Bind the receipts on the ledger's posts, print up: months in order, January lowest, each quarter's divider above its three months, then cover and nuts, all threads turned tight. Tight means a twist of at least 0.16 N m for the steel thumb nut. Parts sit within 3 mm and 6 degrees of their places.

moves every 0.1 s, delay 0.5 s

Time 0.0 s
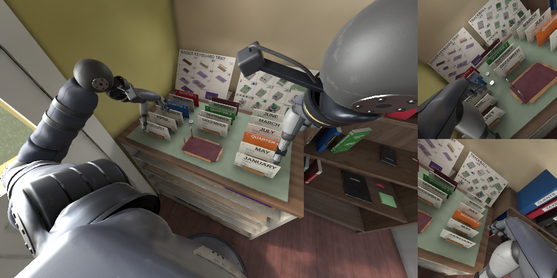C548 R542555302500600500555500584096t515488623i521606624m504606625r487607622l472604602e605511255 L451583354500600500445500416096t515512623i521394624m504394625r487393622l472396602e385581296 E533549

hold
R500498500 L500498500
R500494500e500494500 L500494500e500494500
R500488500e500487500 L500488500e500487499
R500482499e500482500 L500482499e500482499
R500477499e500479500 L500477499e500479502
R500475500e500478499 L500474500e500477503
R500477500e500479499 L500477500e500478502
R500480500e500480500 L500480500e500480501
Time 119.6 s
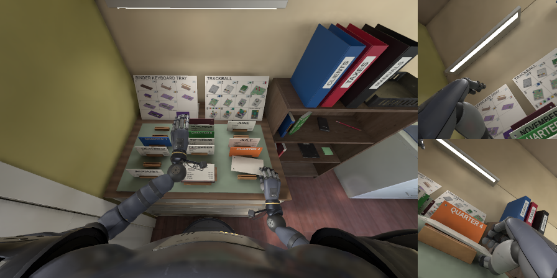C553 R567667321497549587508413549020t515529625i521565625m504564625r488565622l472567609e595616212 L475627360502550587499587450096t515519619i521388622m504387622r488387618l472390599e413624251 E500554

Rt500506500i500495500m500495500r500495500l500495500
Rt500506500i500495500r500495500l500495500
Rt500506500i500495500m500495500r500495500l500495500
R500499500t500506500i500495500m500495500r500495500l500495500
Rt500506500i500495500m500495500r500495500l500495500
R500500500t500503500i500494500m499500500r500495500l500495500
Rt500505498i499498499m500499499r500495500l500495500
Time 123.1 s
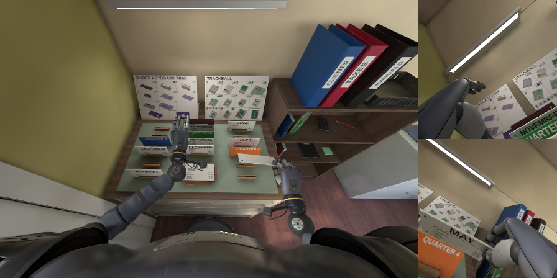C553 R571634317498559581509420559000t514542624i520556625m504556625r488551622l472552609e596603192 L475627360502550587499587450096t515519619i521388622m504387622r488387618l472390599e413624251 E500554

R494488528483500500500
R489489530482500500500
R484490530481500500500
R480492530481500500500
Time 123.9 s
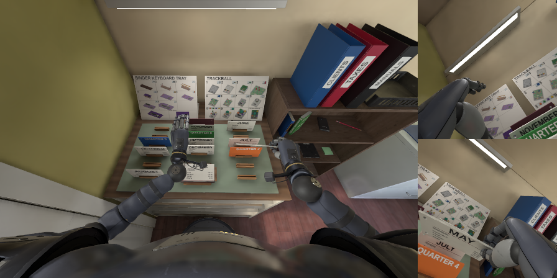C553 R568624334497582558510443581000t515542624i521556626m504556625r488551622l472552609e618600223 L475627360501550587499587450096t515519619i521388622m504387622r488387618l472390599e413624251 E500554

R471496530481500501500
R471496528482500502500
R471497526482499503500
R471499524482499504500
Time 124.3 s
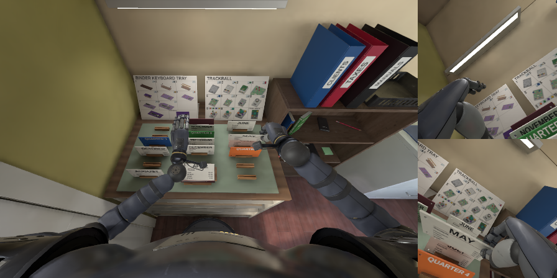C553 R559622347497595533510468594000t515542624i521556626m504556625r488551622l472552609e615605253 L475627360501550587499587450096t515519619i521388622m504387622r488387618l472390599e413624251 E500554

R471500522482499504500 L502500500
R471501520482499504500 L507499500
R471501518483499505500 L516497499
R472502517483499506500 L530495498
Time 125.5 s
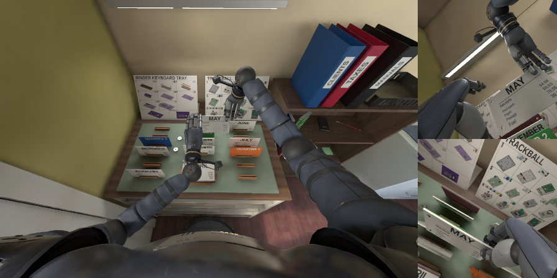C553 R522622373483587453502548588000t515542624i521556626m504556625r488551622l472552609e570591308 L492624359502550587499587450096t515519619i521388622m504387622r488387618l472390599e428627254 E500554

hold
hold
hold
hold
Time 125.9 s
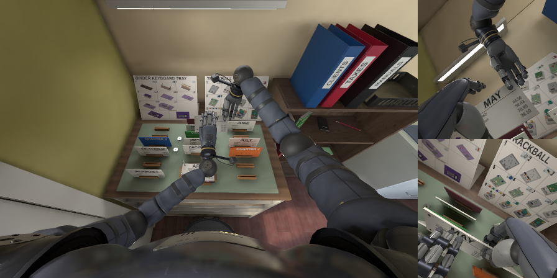C553 R520622374482585451501550586000t515542624i521556626m504556625r488551622l472552609e569590309 L505627365501550587499587450096t515519619i521388622m504387622r488387618l472390599e439628261 E500554

L500501501t500499500i500500499m500501500r500501501l500501500
L499503506502502498500t500491505i500515504m500509504r500509504l500512507
L499505510503504496500t500489505i500517503m500512504r500512503l500513508
L498505510503504496500t500489504i500513501m500511503r500512502l500510505
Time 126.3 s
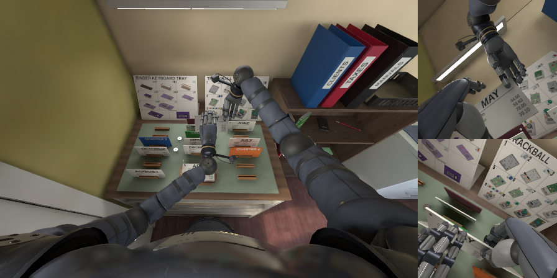C553 R521622374482585451502550587000t515541624i520556625m504556625r488551622l472552609e569590309 L505628367502550587499587450096t515519619i521388622m504387622r488387618l472390599e440627262 E500554

L499504508503503497500t500490502m500511501r500512501
Lt500498500i500495499m500505500r500506500
Rt500511496i500490496m500496498 L500500501t500506498m500505500r500505500
Lt500497501i500504501m500499500r500506500l500503501
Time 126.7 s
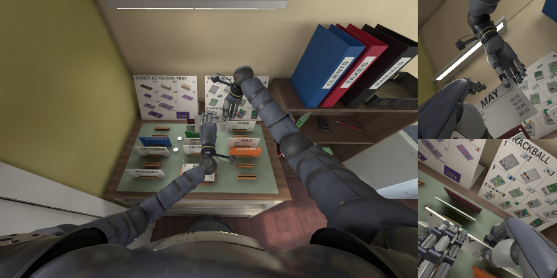C553 R521622374482585451502550587000t515541624i520556625m504556625r488551622l472552609e569590309 L505628368503549587499587451096t515517620i521394624m504389622r488389619l472395602e439627263 E500554

Lt500494502m500499500r500502500l500500501
Lt500492502i500506500m500499500
Li500502500r500501500l500502501
Rt500509497i499493497m500497498 L500500500
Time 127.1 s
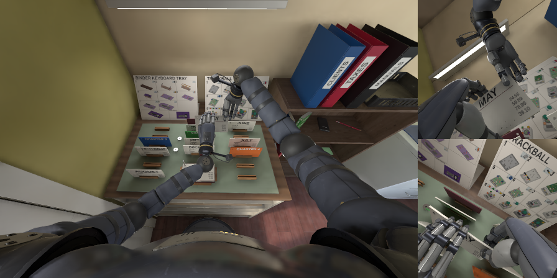C553 R521622374482585451502550587000t515541624i520556625m504555625r488551622l472552609e569590309 L505630371509545589501589455088t515507624i521404625m504404626r488404622l472406607e438626266 E500554

Rt500503499i500498499m500499499
R500499500t500499500i500501500m500501500r500501500l500501500e504497501 Li500503500
Rt500498500i500502500m500502500r500503500l500503500
Rt500497500i500503500m500503500r500504500l500504500
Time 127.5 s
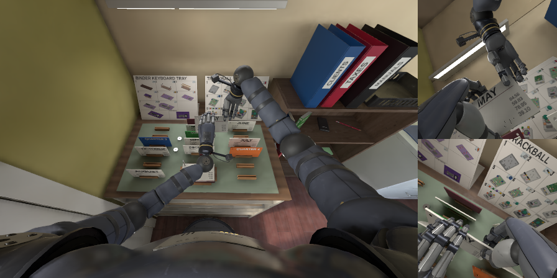C553 R521622374482585451502550587000t515541624i521556625m504556625r488551622l472552609e569590309 L505630371509545589501589454088t515508624i521406626m504403625r488406621l472406607e438626266 E500554

Rt500496500i500504500m500504500r500505500l500505500
Rt500490500i500506500m500507500r500511500l500511500
Rt500492500m500505500r500508500
Rr500507500l500507500
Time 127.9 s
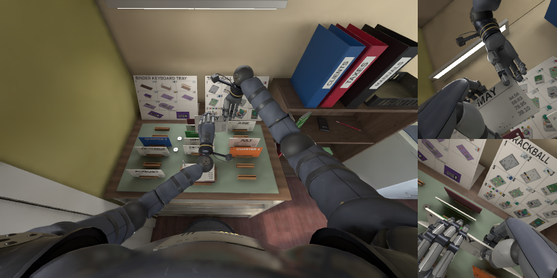C553 R521622374482585451502550587001t515540624i521557625m504557625r488551622l472552609e570589309 L505630371509545589501589454088t515507624i521406625m504403625r488406621l472409608e438626266 E500554

Rl500503500
Rr500502500l500502500
hold
R500498501e504495502
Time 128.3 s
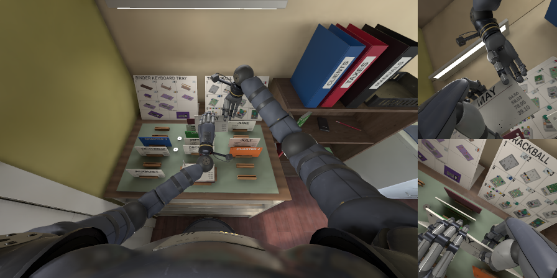C553 R521622374482585451502550587011t515535624i521561625m504561625r488558622l473559609e570589310 L505629371509545589501589454087t515507624i521406625m504403625r488406621l472409608e438626266 E500554

R501493504e504490505
R505488508e504487506
R515488515504500500500e508488504 L499501497498500500500
R526493520508500500500 L497502493494500500500
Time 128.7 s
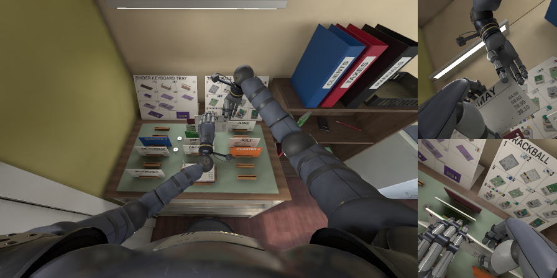C553 R521622374482585451502550587019t515530624i521564625m504564625r488565622l473567609e570589310 L505629371509545589501589454087t515507624i521406625m504403625r488406621l472409608e438626266 E500554

R536507518511500500500 L494503488490500501500
R541521514513500500500 L492504483486500502500
R542526513514500500500 L491505481484500502500e492504485
R542527514514500500500 L491505481483500502500e491502490
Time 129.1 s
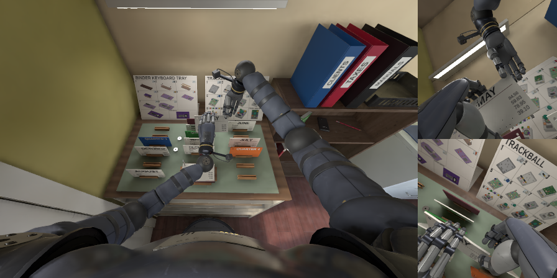C553 R522618376482586452502549587020t515530624i521564625m504564625r488565622l473567609e571585311 L505629371509546589501589454087t515507624i521406625m504403625r488406621l472409608e438626266 E500554

R541528514514500500500 L491505481482500502500e492501493
R541527514514501500500 L490506481482500502500e492500496
R541526514514501500500 L490506481483500502500e493499498
R538525512513500500500 L491506481483500502500e495499500
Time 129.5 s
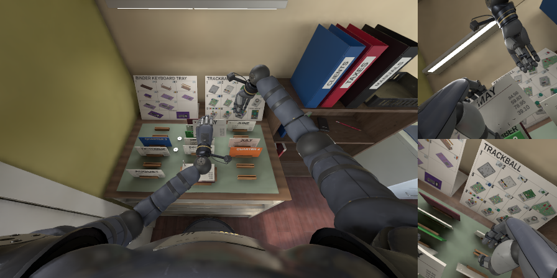C553 R538624385482593467501534594020t515530624i521564625m504564625r488565622l473567609e580586308 L502632365508561579500579439087t515507624i521406625m504403625r488406621l472409608e436627260 E500554

R528519509510500500500 L492507481482500502500e497499502
R518512506506500500500 L491507482482500502500e498499504
R508506503503500500500 L490506482482500502500e499499504
L490507482482499502500e501499504
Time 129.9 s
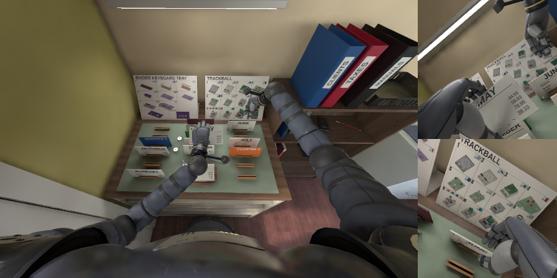C553 R557635392482598487502513599020t515530624i521564625m504564625r488565622l473567609e591593299 L497635356506579560498561420087t515507624i521406625m504403625r488406621l472409609e432628257 E500554

L491507482483499502500
L491508481483500502500
L492513477484500502500
L493517475487500502500
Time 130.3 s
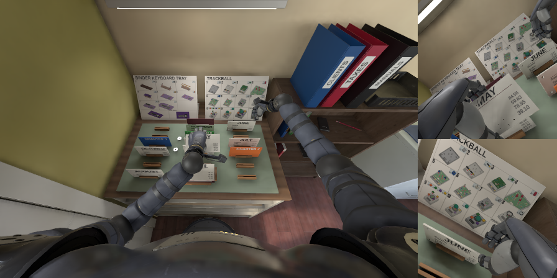C553 R568643396482598500501501600020t515530624i521564625m504564625r488565622l473567609e595596294 L493639347504593537496537407087t515507624i521406625m504403625r488406621l472409609e430627257 E500554

L495516479492500501500
L498513486
L500507493
hold
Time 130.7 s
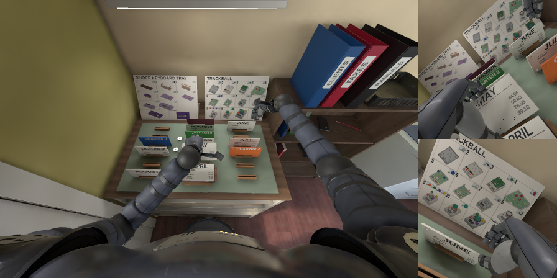C553 R568643396482598500502500600020t515530624i521564625m504564625r488565622l473567609e596596294 L489643337501599512496512401087t515507624i521406625m504403625r488406621l472409609e430627258 E500554

hold
hold
hold
L500500490500501501500
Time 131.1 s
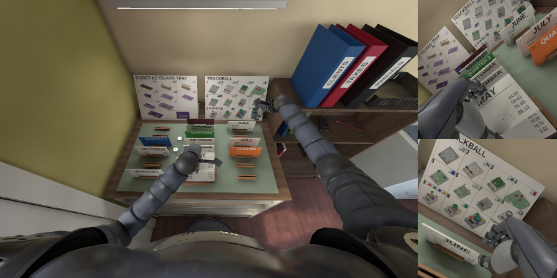C553 R568643396482598500502500600020t515530624i521564625m504564625r488565622l473567609e596596294 L488649329499600502496502400087t515507624i521406625m504403625r488406621l472409609e429628253 E500554

L500500482499501501500
L500502485499501501500
L500504493
L499505498
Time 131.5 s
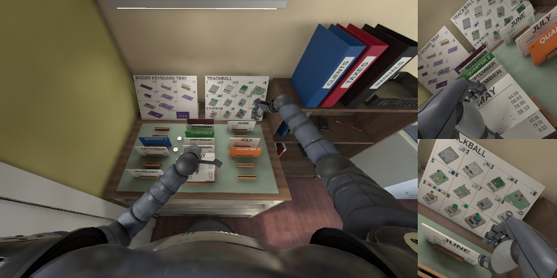C553 R568643396482598500502500600020t515530624i521564625m504564625r488565622l473567609e596596293 L488649329499600502496502400087t515507624i521406625m504403625r488406621l472409609e429628253 E500554

L499506500
L500508500
L500508500
L500505500
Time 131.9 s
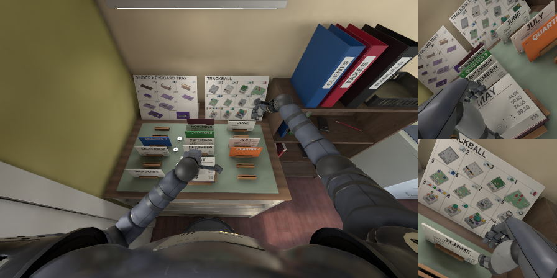C553 R568643396482598500502500600020t515530624i521564625m504564625r488565622l473567609e596596294 L488650323498600501494501400087t515507624i521406625m504403625r488406621l472409609e428628250 E500554

L500501500
hold
hold
R500505500 L500501500
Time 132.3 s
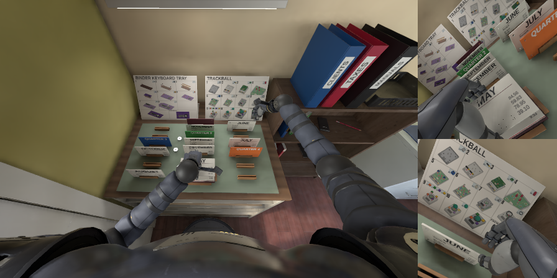C553 R568643396482598500502500600020t515530624i521564625m504564625r488565622l473567609e596596293 L487653323498600501494501400087t515507624i521406625m504403625r488406621l472409609e428628248 E500554

R500511499 L500503500
R500520499 L500508500
R500525499 L500514500e497499498
R500522499 L500520500e496499497
R499514499 L500523500e497500495
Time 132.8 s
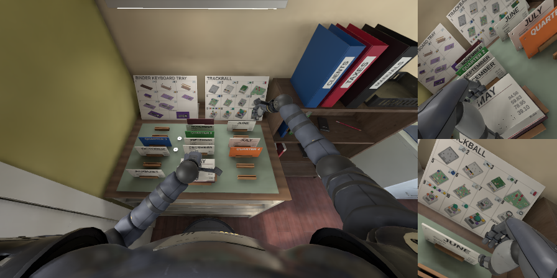C553 R568643396482598500502500600020t515530624i521564625m504564625r488565622l473567609e596596294 L487654323498600501494501400087t515507624i521406625m504403625r488406621l472409609e427628248 E500554

R500507499 L500521499e498500495
R500502500 L500516499e499500497
L500508500
L499503500
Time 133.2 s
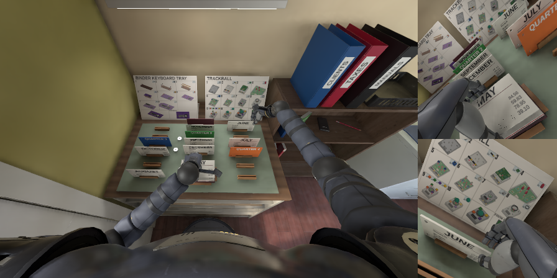C553 R568652396482598500502500600020t515530624i521564625m504564625r488565622l473567609e593598293 L487658323498600501494501400087t515507624i521406625m504403625r488406621l472409609e427628247 E500554

hold
hold
Rt500505500i500496500m500497500r500496500l500496500 Lt499497501i500503501r500501500
Ri500495500m500496500r500495500l500495500 Lt500499500i500501500
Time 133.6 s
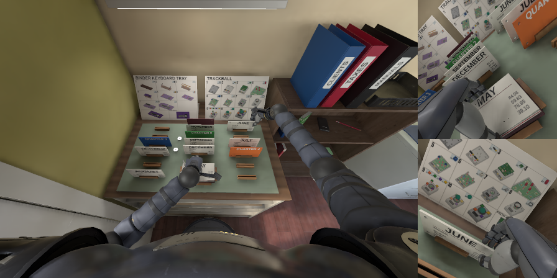C553 R568655396482598500502500600020t515530624i521564625m504564625r488565622l473567609e592599293 L488666323498600501494501400088t515507624i521405625m504403625r488406621l472409609e426628246 E500554

Rt500505500i500495500r500495500l500495500 Lt500501500i500499500m500499500r500499500l500499500
Rt500505500i500495500m500496500r500495500l500495500 Lt500502500i500498500m500497500r500498500l500498499
Rt500504500i500495500m500496500r500495500l500495500 Lt500503500i500496500m500496500r500496500l500496499
Rt500505500i500494500m500496501r500495500l500495500 Lt500503499i500496500m500495500r500495500l500495498
Rt500505500i500494500m500496500r500494500l500495500 Lt500509495i500486496m500489497r500487498l499484491
Rt500502500i500497500m500495500l500495500 Lt500509495i500486495m500487496r500484496l500486492
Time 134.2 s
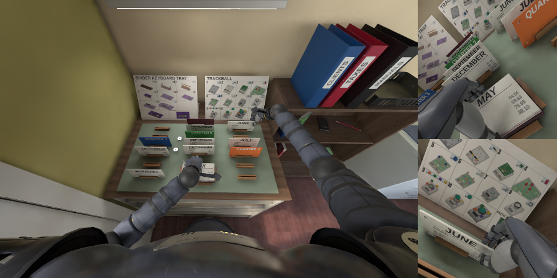C553 R568655396482598500502500600014t515533624i521561625m504562625r488562622l473564609e592599293 L487667323498600501494501400089t515508624i521405625m504403625r488406621l472409609e426628245 E500554

Rt500500499i500499499m500494500 Lt500506497
Rt500506498i500495498m500500499r500496500l500495500 Lr500494498l500494496
Rt501513496i499493498m500500499
Rt502518494i499491497m500499498
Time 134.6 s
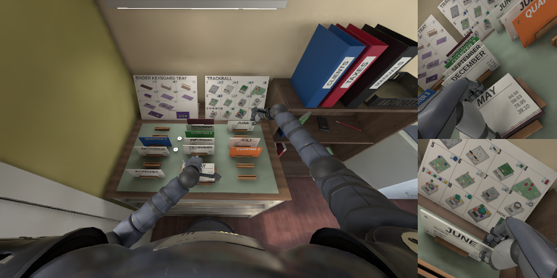C553 R568655395482598500502500600004t515538625i521556626m504557625r488556622l473558609e592599293 L487667323498600501494501400096t515511623i521401625m504399626r488402621l472406607e426628245 E500554

Rt502517494i499490496m501497498
Ri499489496m501496498
R500499500 L500498500
R500492500 L500492500
